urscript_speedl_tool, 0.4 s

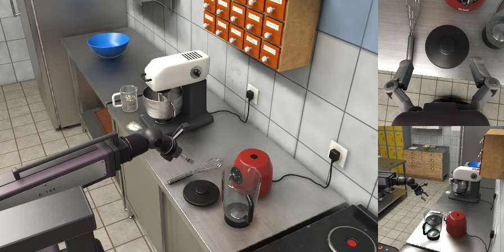R -14 855 1115, 56 72 42, 60 0 -80, 70. Camera 1074, 0 54 84, 100 0 0

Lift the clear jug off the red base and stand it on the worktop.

halt
